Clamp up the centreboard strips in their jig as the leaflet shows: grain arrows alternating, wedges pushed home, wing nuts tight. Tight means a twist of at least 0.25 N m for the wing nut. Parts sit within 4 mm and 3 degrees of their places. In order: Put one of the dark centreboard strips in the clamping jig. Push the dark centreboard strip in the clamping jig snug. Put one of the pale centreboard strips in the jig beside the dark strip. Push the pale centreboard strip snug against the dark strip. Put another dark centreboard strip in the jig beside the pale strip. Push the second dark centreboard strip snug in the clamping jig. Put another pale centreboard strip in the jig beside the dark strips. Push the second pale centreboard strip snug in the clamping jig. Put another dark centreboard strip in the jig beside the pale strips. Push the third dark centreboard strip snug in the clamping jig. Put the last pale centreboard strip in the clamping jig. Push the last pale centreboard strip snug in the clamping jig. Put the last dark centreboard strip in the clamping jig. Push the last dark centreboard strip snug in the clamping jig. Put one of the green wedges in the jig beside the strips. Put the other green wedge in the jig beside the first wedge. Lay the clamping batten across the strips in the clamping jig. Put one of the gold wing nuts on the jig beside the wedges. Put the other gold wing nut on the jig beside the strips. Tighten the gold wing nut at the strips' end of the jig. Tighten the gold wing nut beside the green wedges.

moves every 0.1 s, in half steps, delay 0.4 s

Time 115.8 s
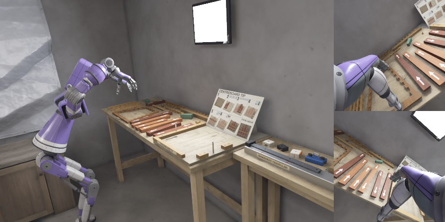C516 R419587693500600500591500541096t515488623i521606624m504606625r487607622e349578642 L398610791500600500409500459096t515512623i521394624m504394625r487393622e331584839

hold
R500502498
R501506490
R501514478502498502500
R501526464507496505500e497532480
R503540453509492507500e494544473
R503554449511488506500e500558470
R503568453511484508500e506572469
R505582465514478510500e517584475
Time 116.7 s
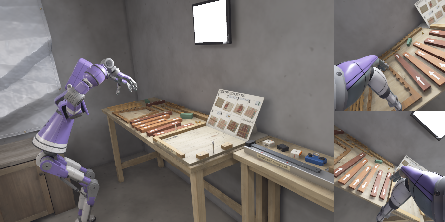C516 R419588691499600500591500541096t515488623i521606624m504606625r487607622e349580641 L398610791500600500409500459096t515512623i521394624m504394625r487393622e331584839

R508590485514470510500e526592484
R511596508513462508500e536594495
R511596537513454506500e546592508
R511592565514446502500e558588522 Le500500500
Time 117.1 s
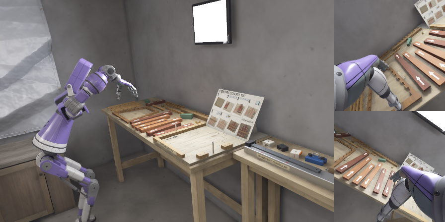C516 R420599681494600508587501549096t515488623i521606624m504606625r487607622e349592634 L398610791500600500409500459096t515512623i521394624m504394625r487393622e331584839

R509582590512440500500e570582538
R504562611509436495500e578564553
R498548628505432489500e582550567
R491532633502430486500e579530573
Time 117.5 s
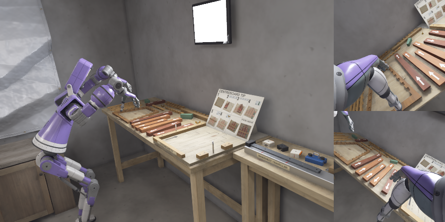C516 R421618683486598515572500570096t515488623i521606624m504606625r487607622e356611633 L398610791500600500409500459096t515512623i521394624m504394625r487393622e331584839

R485518634502432484500e576514580
R480508624499436482500e566500577
R476500611497442480500e557488575
R472496599495448480500e549480570
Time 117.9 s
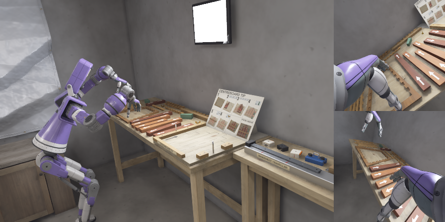C516 R422632704482597514534493594096t515488623i521606624m504606625r487607622e371625643 L398610791500600500409500459096t515512623i521394624m504394625r487393622e331584839

R475492576493458483500e537478559
R478492560494466487500e527478549
R484494543497476490500e517484534
R490496526499484494500e509490519
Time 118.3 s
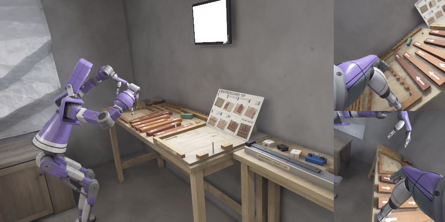C516 R419634729489599506487492599096t515488623i521606624m504606625r487607622e385626660 L398610791500600500409500459096t515512623i521394624m504394625r487393622e331584839

hold
hold
R500500500500500500500
hold
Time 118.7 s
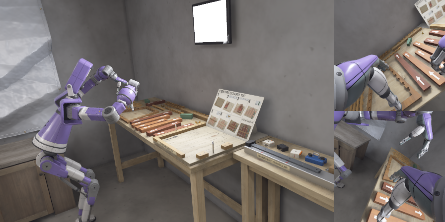C516 R415633742499600500462499592096t515488623i521606624m504606625r487607622e392622670 L398610791500600500409500459096t515512623i521394624m504394625r487393622e331584839

hold
B504502502
B511506508
B521511515
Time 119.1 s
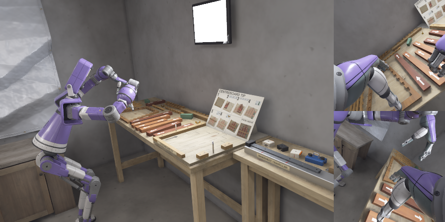C516 R414633744500600500459500591096t515488623i521606624m504606625r487607622e392621671 L398610791500600500409500459096t515512623i521394624m504394625r487393622e331584839

B531517521
B540522527
B546526532
B552530536
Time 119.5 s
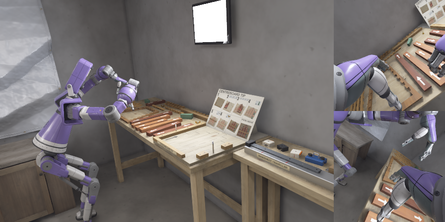C516 R415632746500600500458500591096t515488623i521606624m504606625r487607622e394621673 L398610793500600500409500458096t515512623i521394624m504394625r487393622e332584841

B557533540
B561535542
B562536544
B562536543
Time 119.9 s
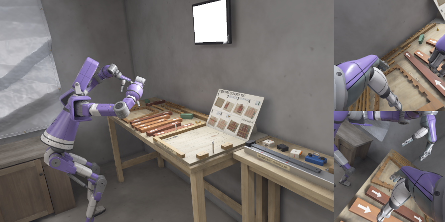C516 R424633769500600500451500587096t515488623i521606624m504606625r487607622e408621695 L404610816500600500412500452096t515512623i521394624m504394625r487393622e334584858

B560535542
B558533540
B552530537
B547527533
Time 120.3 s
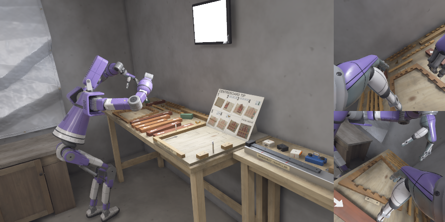C516 R436633809500600500442500581096t515488623i521606624m504606625r487607622e428621734 L410610853500600500419500442096t515512623i521394624m504394625r487393622e336584887

B540523528
B532518522
B522512515
B513507509
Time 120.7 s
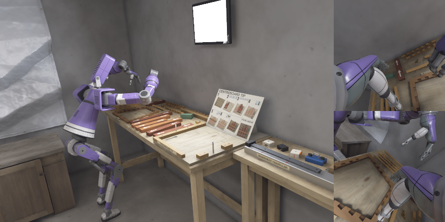C516 R442633849500600500433500574096t515488623i521606624m504606625r487607622e443621773 L412610889500600500426500433096t515512623i521394624m504394625r487393622e334584914

hold
hold
hold
hold
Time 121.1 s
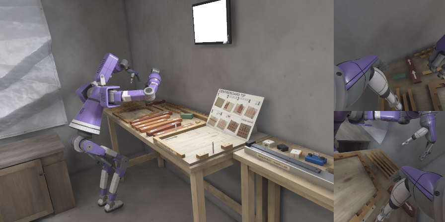C516 R443633873500600500428500569096t515488623i521606624m504606625r487607622e450621797 L411610911500600500430500428096t515512623i521394624m504394625r487393622e331584930

hold
hold
hold
hold
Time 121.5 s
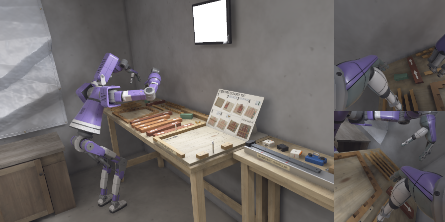C516 R443633874500600500427500569096t515488623i521606624m504606625r487607622e450621798 L410610912500600500431500428096t515512623i521394624m504394625r487393622e331584931

Ri499500500m500495500r500499500
Ri497500500m500471496r500482501
Ri495500500m501446477r501452490
Ri495500500m502447460r502437461
Rm502468455r502455449
hold
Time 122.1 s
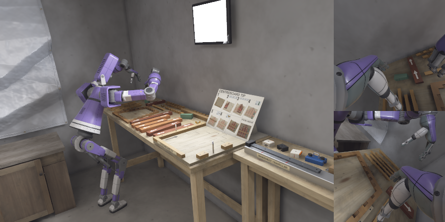C516 R443633874500600500427500569096t515488623i521606624m504605625r487607622e450621798 L410610912500600500431500428096t515512623i521394624m504394625r487393622e331584932

Rm500499489r501498480
Rm500499496r500500492
Rr500500495
hold
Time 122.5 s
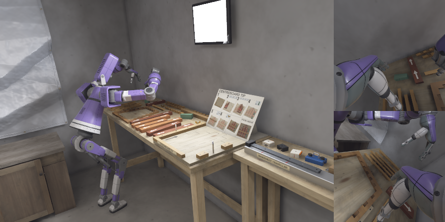C516 R443633874500600500427500569072t515488623i515605624m506546588r489542588e450621798 L410610912500600500431500428096t515512623i521394624m504394625r487393622e331584932

hold
hold
hold
hold
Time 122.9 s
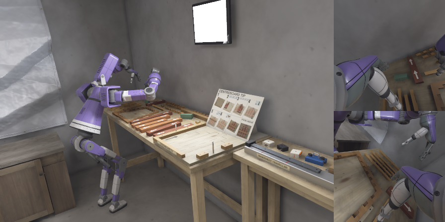C516 R443633874500600500427500569072t515488623i515605624m506544575r490540567e450621798 L410610912500600500431500428096t515512623i521394624m504394625r487393622e331584932

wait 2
R506512525500504500500t500501500i500495501
R514526553500510500500t500506502i500488502
R520542584500516500500t500511501i500483501
R527550601500522500500t500515501i500486501
R528554611500524500500t500512500i500490500
R529556615502524498500t500510500
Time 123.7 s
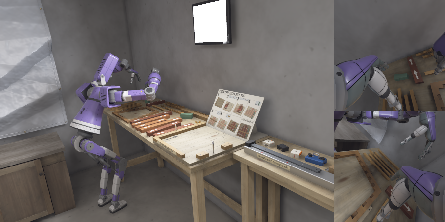C516 R444634877500600500429500570069t515489623i515602624m506543574r490540566e450621800 L410610912500600500431500428096t515512623i521394624m504394625r487393622e331584932

R529556613502522498500t500502500i500496500e478506582
R528556607502522498500t500512500i501486499m500500498r500500498e475498580
R522550582502518498500t500503500i500499500m500501500r501500500e477504564
R513544549502512498500t500503500i500503500m500500501e485512537
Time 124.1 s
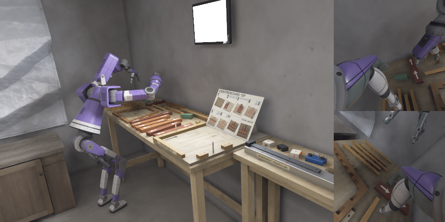C516 R449644898499600499440500580045t515504625i515585626m506543574r490540566e449624814 L410610912500600500431500428096t515512623i521394624m504394625r487393622e331584932

R507536521m500500501r500500501
R503530508
R500518502
hold
